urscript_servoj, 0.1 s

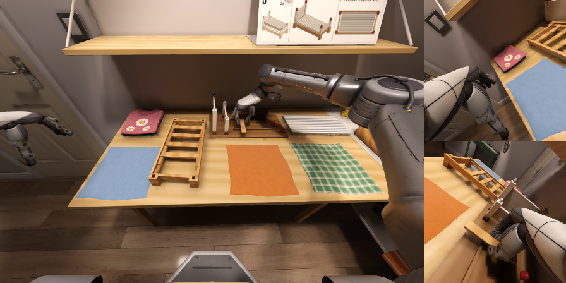R joints 84 48 -79 73 127 -62 -60, 723 -152 832, 0 0 -100, -2 100 0, 17, tips 16 34 134, 25 67 135, 6 67 135, -12 66 131. L joints -12 75 39 137 77 -89 34, 432 496 960, 0 0 -100, -100 0 0, 104, tips 9 10 133, 25 -112 135, 6 -113 135, -11 -113 131. Torso joints 576. Base. Head 0 45. Camera 136 2 1277, 70 0 -71, 0 -100 0
servoj([1.4597, 0.8462, -1.3827, 1.2701, 2.2225, -1.0854, -1.0507]) # right
rq_move(213) # right
set_thumb([0.016, 0.034, 0.134]) # right
set_index([0.025, 0.067, 0.135]) # right
set_middle([0.006, 0.067, 0.135]) # right
set_ring([-0.012, 0.066, 0.131]) # right
servoj([-0.2154, 1.3014, 0.6784, 2.3925, 1.3467, -1.5452, 0.5875]) # left
rq_move(0) # left
set_thumb([0.009, 0.010, 0.133]) # left
set_index([0.025, -0.112, 0.135]) # left
set_middle([0.006, -0.113, 0.135]) # left
set_ring([-0.011, -0.113, 0.131]) # left
set_torso([0.576])
set_base([0.000, 0.000, 0.0000])
set_head([0.0014, 0.7856])

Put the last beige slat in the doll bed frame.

servoj([1.4572, 0.9435, -1.3942, 1.4579, 2.2055, -1.0256, -0.9726]) # right
rq_move(250) # right
set_thumb([0.018, 0.051, 0.128]) # right
set_index([0.024, 0.057, 0.132]) # right
set_middle([0.006, 0.062, 0.133]) # right
set_ring([-0.012, 0.063, 0.131]) # right
set_base([0.000, 0.000, 0.0004])
